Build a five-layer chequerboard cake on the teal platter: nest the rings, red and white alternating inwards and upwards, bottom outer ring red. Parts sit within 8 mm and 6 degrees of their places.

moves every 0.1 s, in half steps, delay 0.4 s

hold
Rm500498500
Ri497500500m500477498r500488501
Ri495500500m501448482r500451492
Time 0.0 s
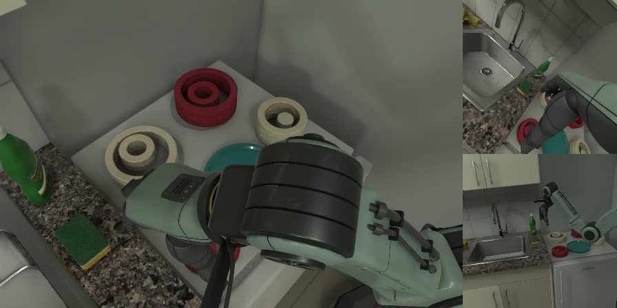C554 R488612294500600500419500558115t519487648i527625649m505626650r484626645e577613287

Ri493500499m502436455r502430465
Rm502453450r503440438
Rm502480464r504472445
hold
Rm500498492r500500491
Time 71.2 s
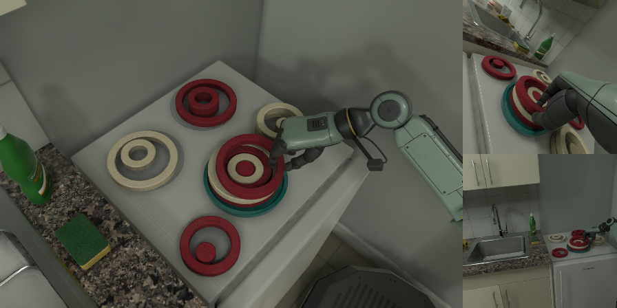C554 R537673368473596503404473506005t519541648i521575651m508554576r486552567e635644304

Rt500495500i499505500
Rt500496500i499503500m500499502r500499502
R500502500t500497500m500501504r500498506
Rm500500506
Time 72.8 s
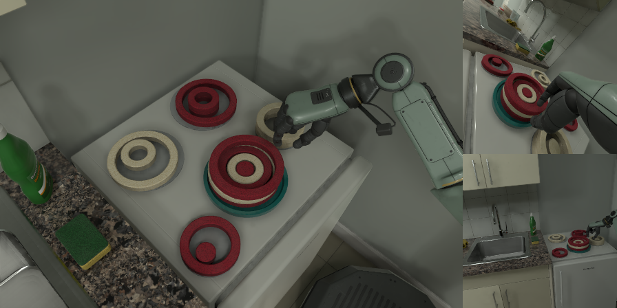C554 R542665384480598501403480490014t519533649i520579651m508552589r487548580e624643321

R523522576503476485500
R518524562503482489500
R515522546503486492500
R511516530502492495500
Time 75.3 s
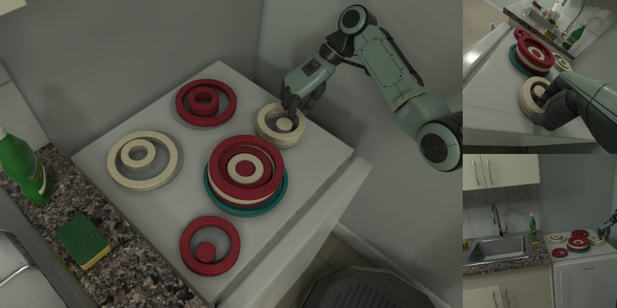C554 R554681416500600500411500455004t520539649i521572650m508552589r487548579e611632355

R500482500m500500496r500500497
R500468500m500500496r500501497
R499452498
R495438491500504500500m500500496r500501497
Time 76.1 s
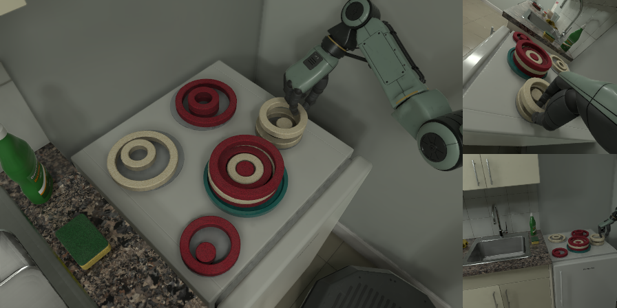C554 R554673416500600500410500455003t520540649i521572650m509552579r487549571e611631355

R454482409500524500500m500501499r500502499
R453492407498526501500
R454500409498524501500
R457504416498520501500
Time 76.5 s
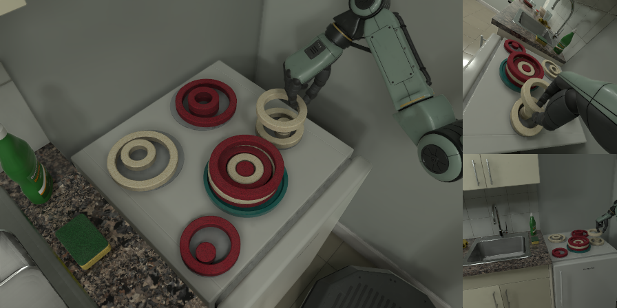C554 R548660404500600501406500467003t520541649i521572650m509553577r487550568e611636345

R463508427500518500500
R468510442501514502500
R475510455499510503500
R484508468
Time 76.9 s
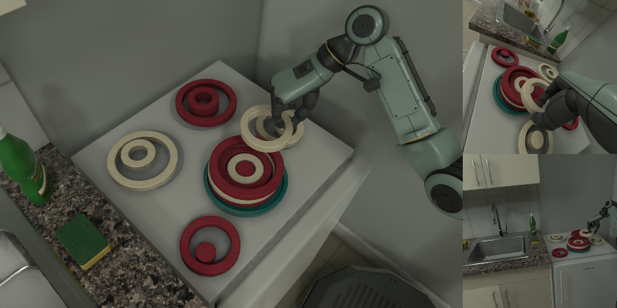C554 R538659384501600501401501485003t520541648i521572650m509554576r487552567e613640331

R491504482500502500500
R496502493
hold
hold
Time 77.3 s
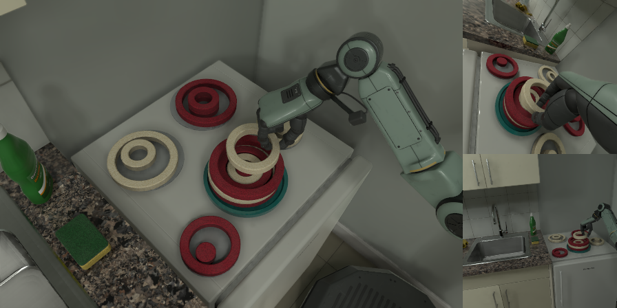C554 R531661371501600501400501495003t520541648i521572650m509554576r487552567e616642324

R500500500
R500502500
R497510499498500492500
R496518497498500483500
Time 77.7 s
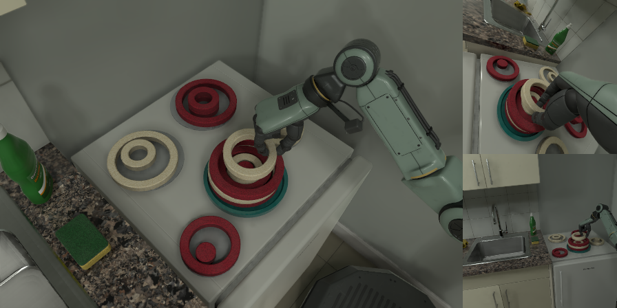C554 R530661370501600501400501496003t520541648i521572650m509554576r487552567e616642323

R495520498500500487500
R497520499t501506498i501493498
R500518500t500502500i500498500
R503516501t500499500i500501500
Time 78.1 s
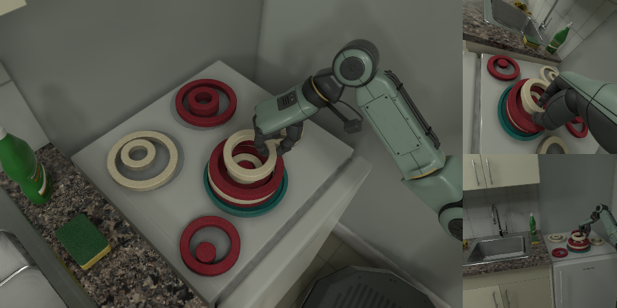C554 R530663370505600501400505496003t520541648i521572650m509554576r487552567e614642324

R502510499
R500504500t500499500
R498502501t500499500i500501500
R500502500t500497500i499503500
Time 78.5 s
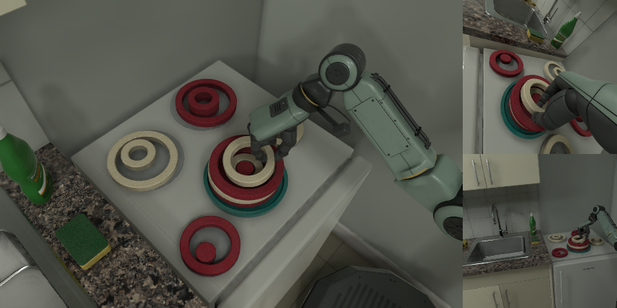C554 R530667369510600500401510495004t520541649i521573650m509554576r487552567e614642324

Rt500493500i499506500m500499503r500498504
R500500500t500495500i499504500m500500505r500497507
Rm499499509r500497509
Ri500501500m499500506r500499507
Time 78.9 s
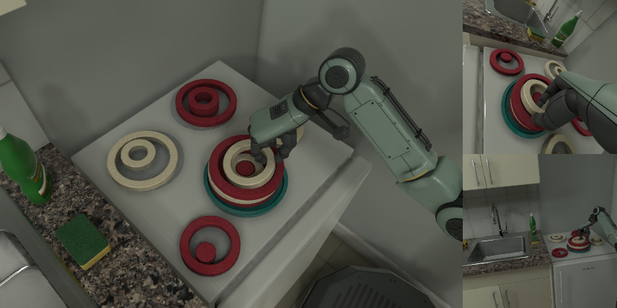C554 R530669370509600501401509496006t519539649i521574650m509554576r487552567e614642324

R500498500t500499500m499501505r500499505
R500490500i500501500m500500503r500500503
R496480506500502500500m500500503r500500502
R487478522501504502500
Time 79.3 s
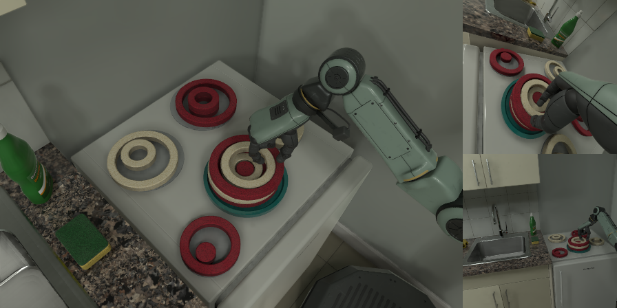C554 R530669370509600501401509496013t519534649i520579650m508553583r487549575e614642324

R475480540501508502500m500500502
R465486558500512500500m500500502
R457490574500514500500
R451496581499518503500m500500502
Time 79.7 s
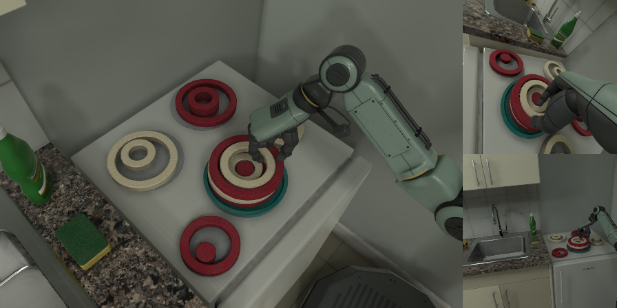C554 R529666371509600501400509497015t519533649i520580650m508553587r487549579e612641326

R449502584500520504500
R448506587503520505500
R448510587503522505500
R450516586502522504500
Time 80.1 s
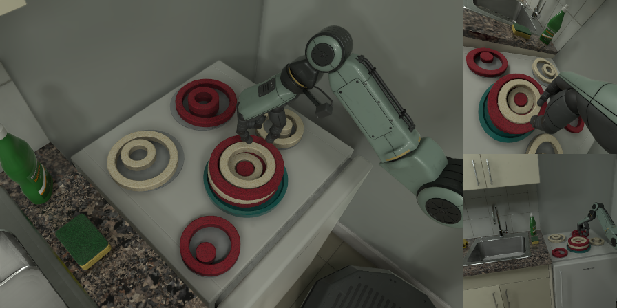C554 R521663385508600499401509506015t519533649i520580650m508553589r487549579e603637336

R449520584504520503500
R454524577504518503500
R460526567502516504500
R469526554502512504500
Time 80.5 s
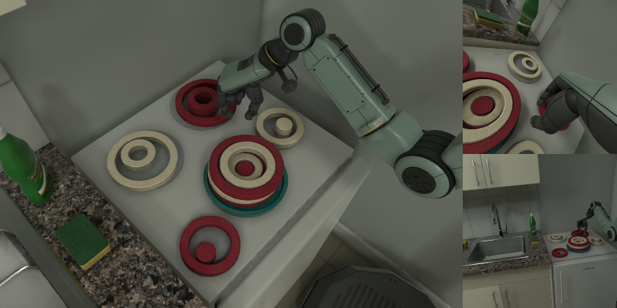C554 R509665404506600498403506522014t519533649i520580650m508553590r487549579e593630347

R476522541504508503500
R484516526504506503500
R490510516
R496508506
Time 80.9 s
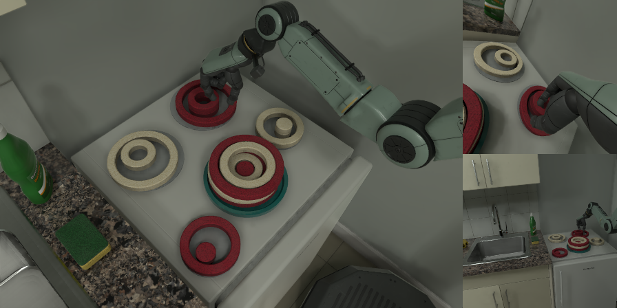C554 R499670420505600497406505534014t519533649i520580650m508553590r487549579e586622356

hold
hold
hold
R500512500
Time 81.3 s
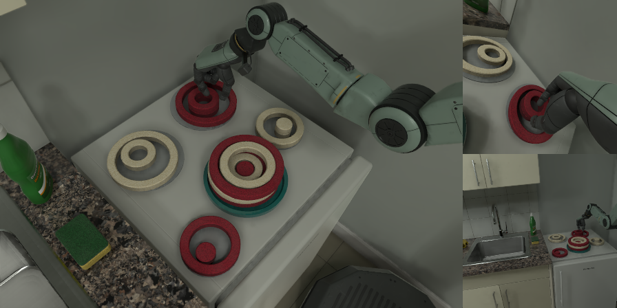C554 R496673426504600498407504537015t519533649i520580650m508553590r487549579e584619358

R500524500
R500526500
R500522500
R500516500
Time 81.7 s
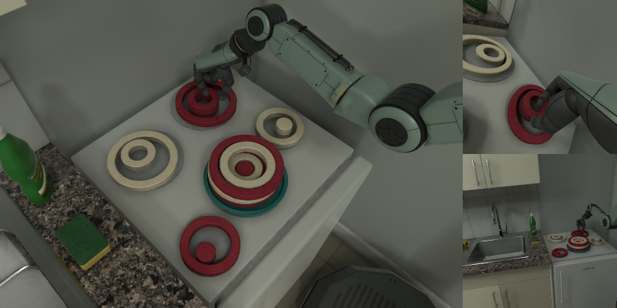C554 R496674426503600499407504537014t519533649i520580650m508553590r487549579e584619358

R500510500t500502500i500497500
R500506500t500505500i500494500
R500504500
Rt500504500i501494500
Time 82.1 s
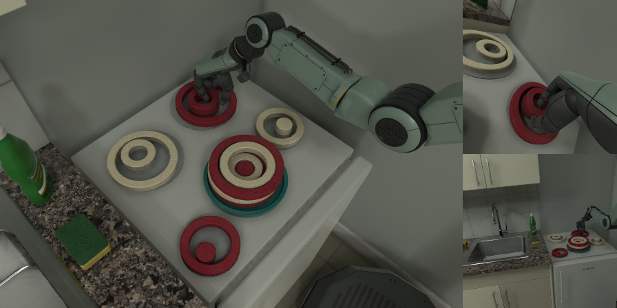C554 R496679426503600499407504537015t519533649i520580650m508553590r487549579e584619358

R500502500t500504500i501494500
Rt500504500i501494500
Rt500502499i500496499m500500499
Rt501505498i501495498m500499496r500500497
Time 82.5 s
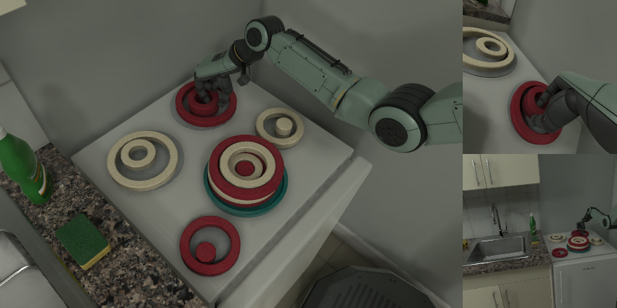C554 R496681426503600499407504537008t519537649i521575650m508553590r487549579e584619358

hold
Rt501509498i501493498m500500496r500500496
R500492500m500500496r500500497
R501482497t501507499m500500496r500500497
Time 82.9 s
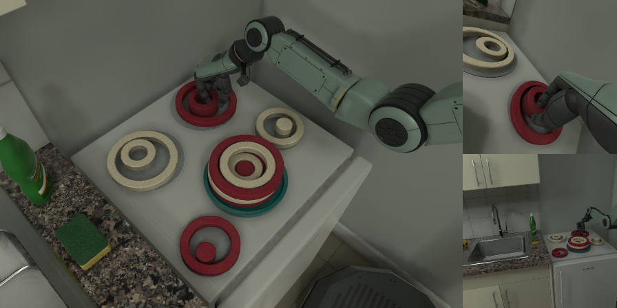C554 R496681426503600499407504537006t519537649i521572651m508553589r487549579e584619358

R502468495m500500496r500500497
R504456491
R511446477499502498500m500501498r500501498
R518444457498504496500
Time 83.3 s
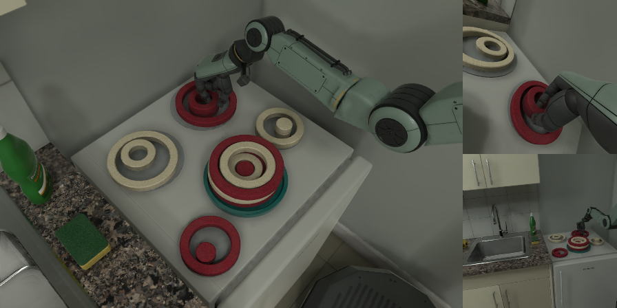C554 R496680426503600499407504537004t519539648i521572651m508553584r487549575e584620358

R527450439498504496500
R534458422497504495500
R539468413497504495500
R540478410497504495500
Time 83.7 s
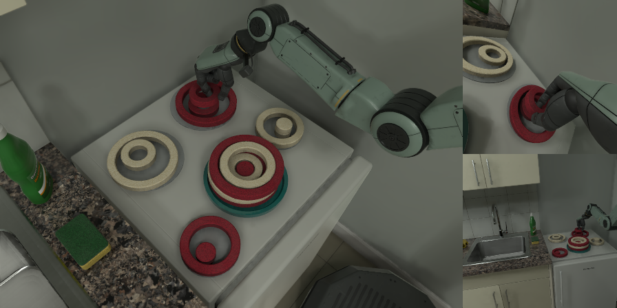C554 R498669422504600499408504538004t519539649i521572651m508553581r487549572e586623354

R541488409496504493500
R541494409495504494500
R541500409495504496500
R541506409497504495500
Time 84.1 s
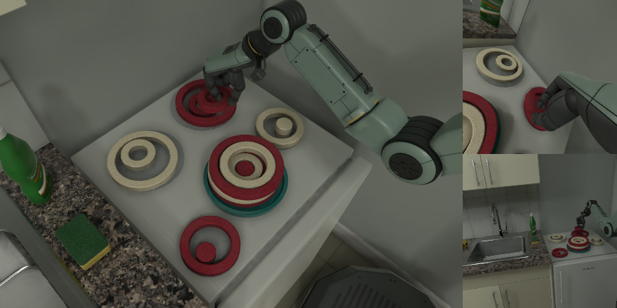C554 R506661404506600498409506542004t520539649i521571650m508554580r487550571e593632342

R538510416497502495500
R534512426495502496500
R528512441
R520512456498500496500
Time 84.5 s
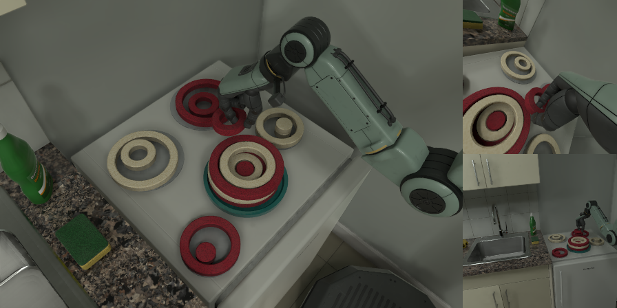C554 R515659384509600496411510545004t520539649i521571650m508554580r487550571e602638330

R513510469
R508506480
R504504491
hold
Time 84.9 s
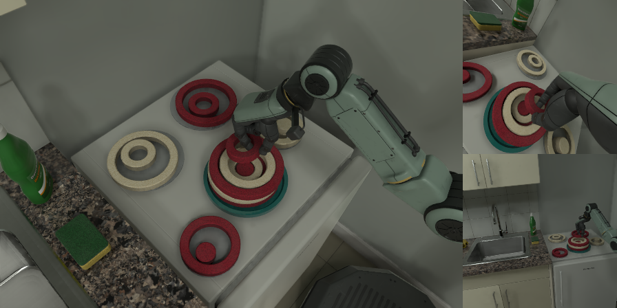C554 R522662369511599495412512546004t520539649i521571650m508554580r487550571e610641322

hold
hold
R500506500499502503500
R501512497500502504500
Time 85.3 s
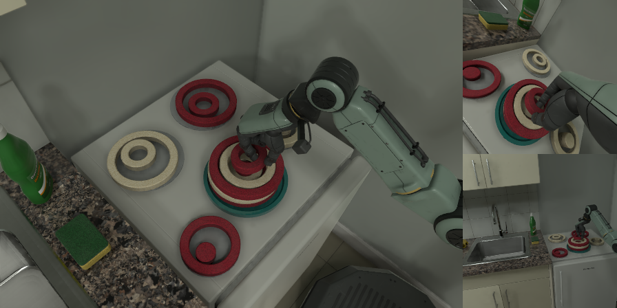C554 R524663366512599494412513546004t520539649i521571650m508554580r487550571e612642321

R501516497
R500516500t501505499i501495499
R500514500t500502500i500498500
R500512500t500499500i500501500
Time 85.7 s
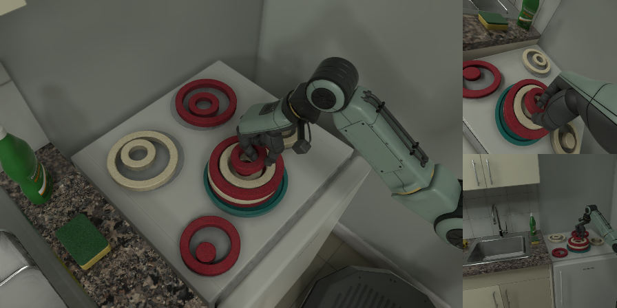C554 R524664366511599494412513546004t520539649i521571650m508554580r487550571e613642320

R500508500
Rt500499500
R500502500t500499500i500501500
Rt500497500i499503500
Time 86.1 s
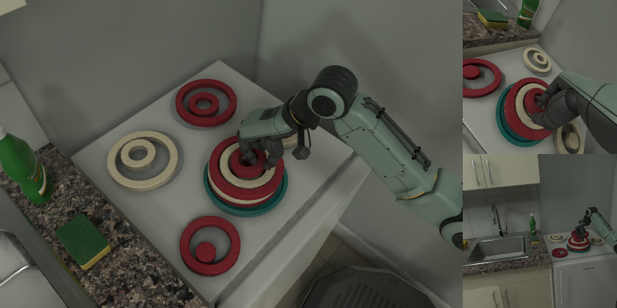C554 R524667366510599494412512546005t519539649i521572651m508553580r487550571e614642319

Rt500493499i499508499m500500502r500499502
Rt500494500r500499505
Rt500497500i499504500m500500503r500499506
Rm500500503r500500505
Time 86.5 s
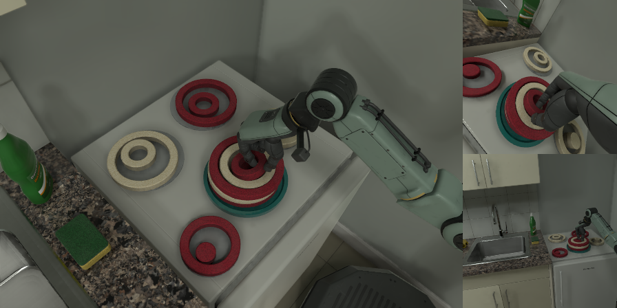C554 R524668366510599494412512546007t519537649i521573651m508553580r487550571e615642319

R500498500t501499500i500502500r500500503
R501490502t500495500i499505500m500500503r500500502
R503480505t500492500i499508500
R513478525501502502500t500490500i499509500m500500503r500500501
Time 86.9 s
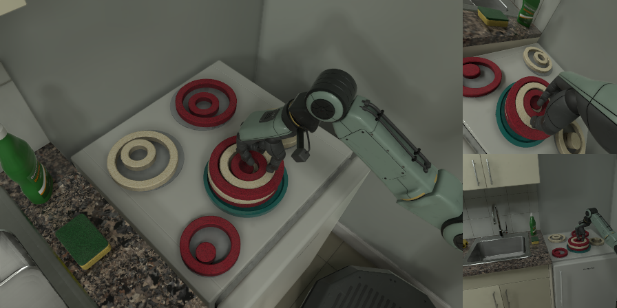C554 R524668366510599494412512546016t519531649i520581650m508553583r487548577e615642319

R524484546502502504500
R533492569502502504500m500500502
R540500583505502504500m500499502
R544510590505502506500
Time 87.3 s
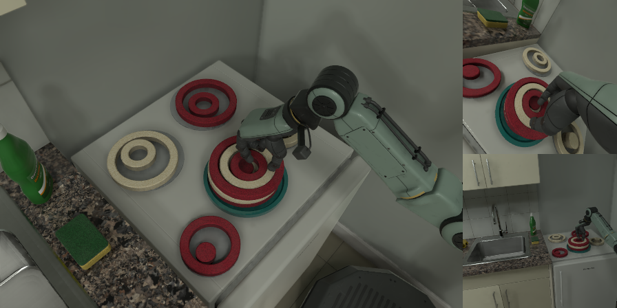C554 R524665367510599494412511546025t519526649i519587650m508553586r487548579e614642320

R545520592505502506500
R542528586505504506500
R536530576505504506500
R528532560
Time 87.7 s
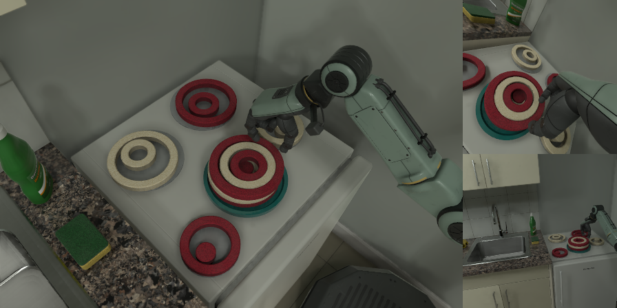C554 R532664383506600496413507548032t519521649i519591650m508553589r487548580e616642324

R520530544504502503500
R515522529
R508514516
hold
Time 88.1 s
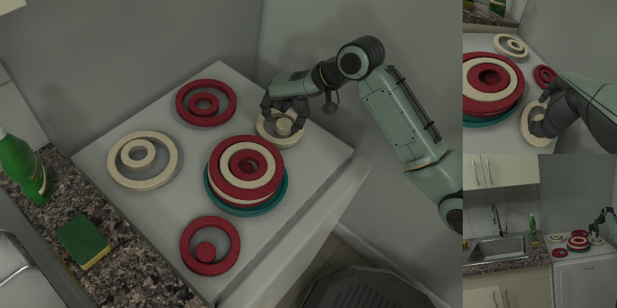C554 R541671401501600499413502550032t519520649i519591650m508552589r487548580e617642327

hold
R500500500
hold
hold
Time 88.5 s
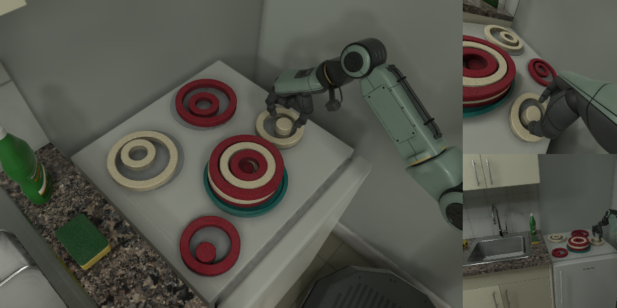C554 R543675407500600500414500551032t519520649i519591650m508552589r487548580e618642328

R500508500
R499516498
R499518498
R500516500
R500510500
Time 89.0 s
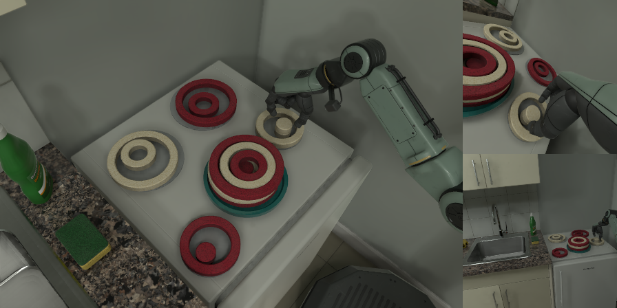C554 R543676407500600500414500551032t519520649i519591650m508552589r487548580e618642327

R500506500t500502500i500497500
R500504500t500506500i500494500
R500504500i500494500
Rt500505500i501494500
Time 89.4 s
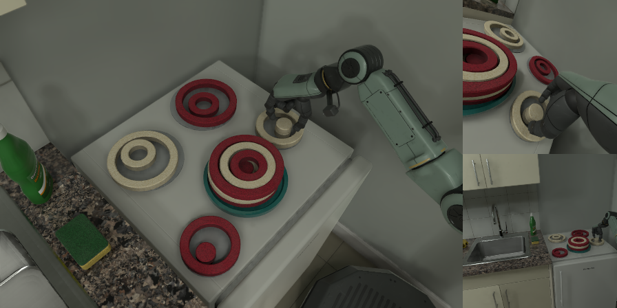C554 R543679407500600500414500551032t519520649i519591650m508552589r487548580e619642327

R500502500t500504500i501494500
Rt500504500i501494500
Rt500501500i500497500
Rt500504499i500495499m500500498r500500498
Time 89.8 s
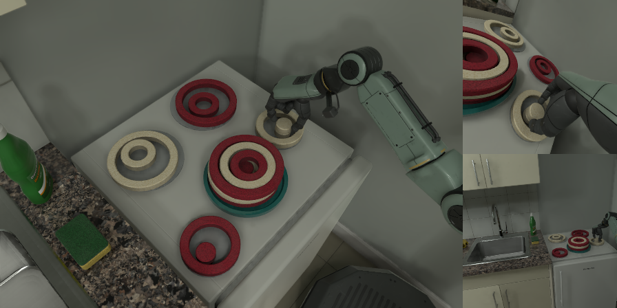C554 R543680407500600500414500551024t520526649i520585650m508552589r487548580e619642327

Rm500500496r500500496
Rt501506499i501493499
R500492500i501494499m500500496r500500496
R499482498m500500496
R497468495500498500500t500506499r500501497
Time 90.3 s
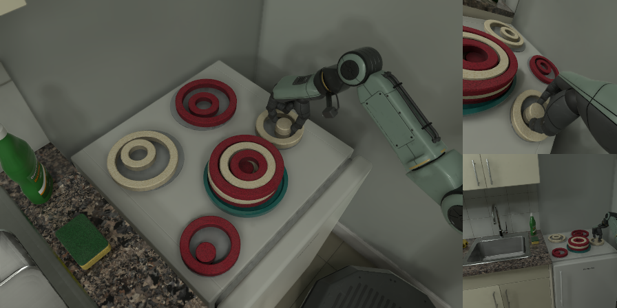C554 R543680407500600500414500551021t520527649i520582650m508552588r487549579e619642327

R493456490500496500500
R483448475500494500500
R471446456500492500500
R459456438498490501500
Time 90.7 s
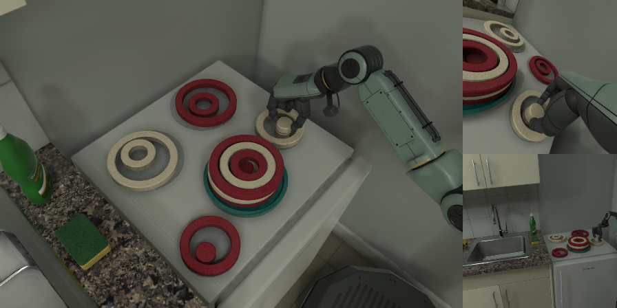C554 R543677407500600500414500550020t520527649i520581650m508552583r487549574e618642327

R450468424498488501500
R446480420500486500500
R445490418498486501500
R449498423498490501500
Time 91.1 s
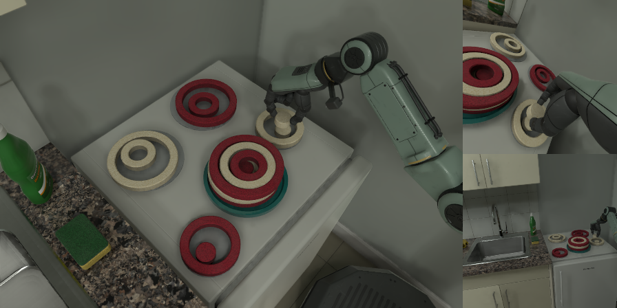C554 R538666400500600501411500546020t519528648i520581650m508552582r487550572e616642327

R457506432498492501500
R465510444498492501500
R471510456498494501500
R481508472
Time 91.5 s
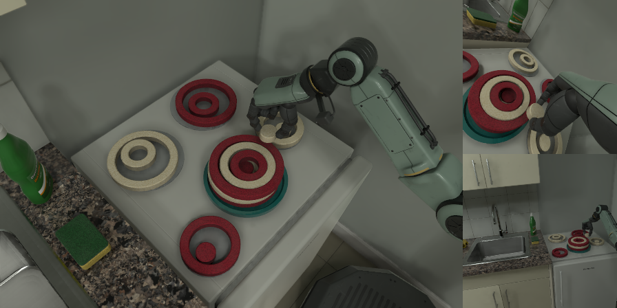C554 R526662381500600501407500537020t519528648i520581650m508552582r487550572e614642323

R490506485
R496502493500498500500
R499500498
hold
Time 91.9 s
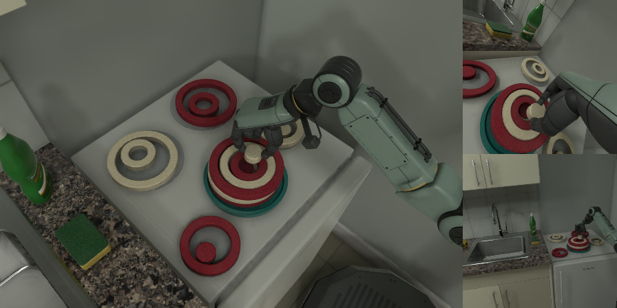C554 R519664370500600500405500532020t519528648i520581650m508552582r487550572e614642321

hold
R500506500
R498514501t501504499i500496499m500500499
R500518500t500501500i500499500
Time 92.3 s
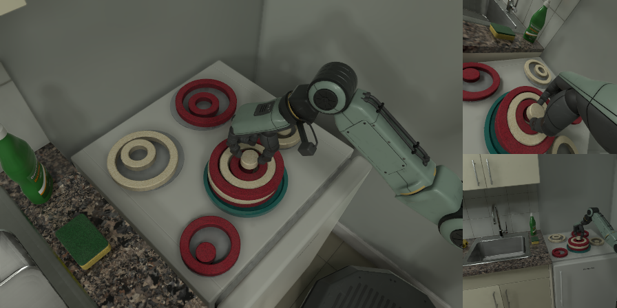C554 R518665368500600500405500532019t519528648i520581650m508552582r487550572e614642321

R500516500t500499500i500501500m500500501
R500510500m500500501
R500504500t500499500i500501500
R500502500t500499500i500501500
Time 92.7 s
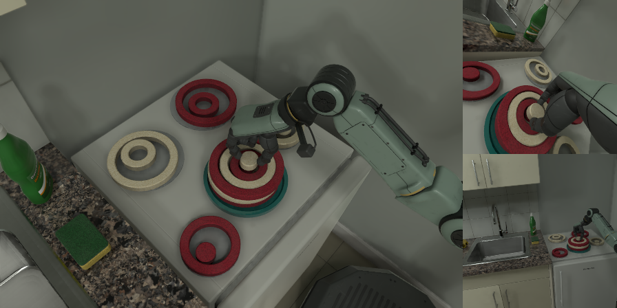C554 R518667369500600500405500532020t520528648i520581650m508552581r487550572e615642320

R500502500t500497500i500503500
Rt500494500i499508500m500500502r500500502
Rt500493500i499508499m500500503r500499504
Rt500496500m500500505r500499505
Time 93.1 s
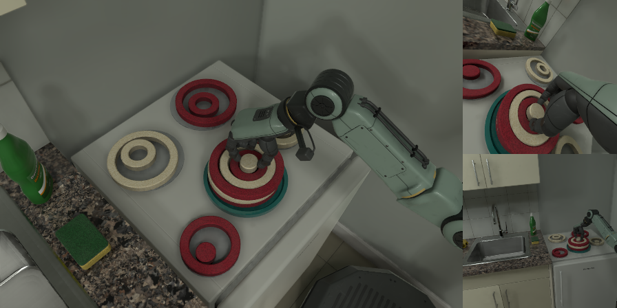C554 R518669369500600500405500532022t519526649i520583650m508552582r487550572e615642320

Rt500499500m499500505r500499505
R500498500t500504500i500498500m499500504
R500490500t500508500i500494500r500500502
R504482498t500510500i500491500
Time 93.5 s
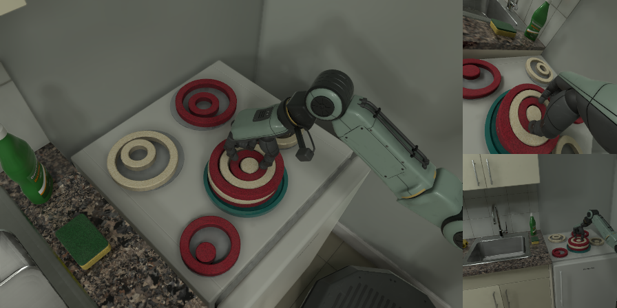C554 R518669369500600500405500532033t519520649i519591650m508552585r487549576e615642320

R514480488500504500500t500511500i501489500
R530482476500506500500t500510500i501489500
R546486463500510500500t500509500i501489500
R558494455500512500500t500502499i500497499m500500499r500500499
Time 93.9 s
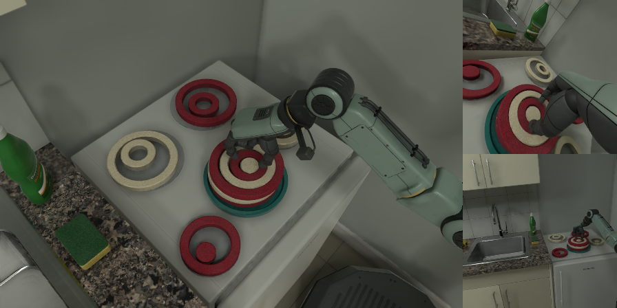C554 R518667368500600500405500532023t519527649i519587650m508552589r487548579e615642320

R560502454500512500500t500498500i500501500m500500501r500500501
R554506457497512499500t500500501i500499500r500500501
R544508464497510499500t500502501i500498501m500500501r500500501
R536508473499508498500t500504500i500497500
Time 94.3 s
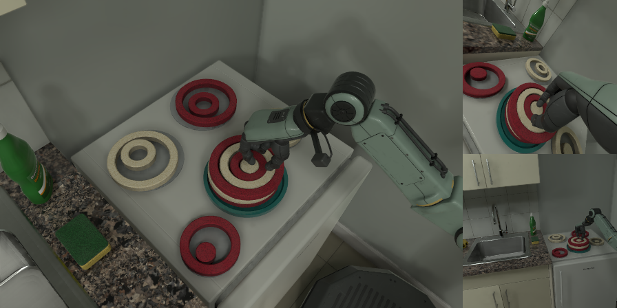C554 R527664361499600500408499539007t519537648i521575650m508552589r487548579e624644314

R524508481t500505499i500497500m500500499r500500499
R514508488t500502500i500499500
R506516495500500500500t500503499i500498499
R502524499t500499500i500500501
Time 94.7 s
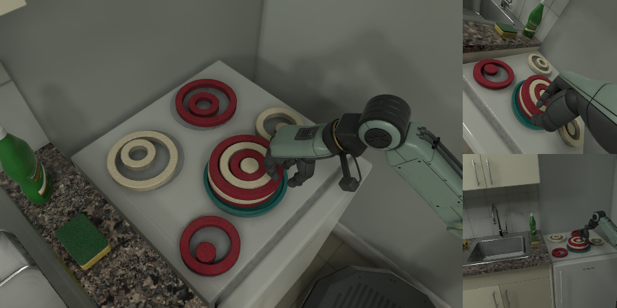C554 R538665353499600500411499546006t519538649i521574650m508552590r487548580e636644307

R500526500i500501500m500500501
R498524501
R496516502
R497508504
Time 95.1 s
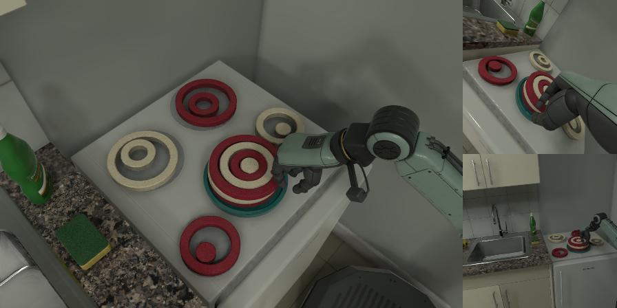C554 R540669351500600500411500546002t519541648i521572650m508552589r487548579e640643305

R497502504
R495500503
R495500503
R497500504
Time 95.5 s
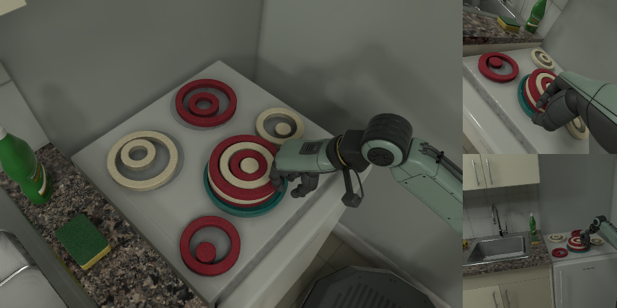C554 R539673352500600500411500546004t519539648i521573650m508552590r487548579e641643304

R497500504
hold
hold
hold
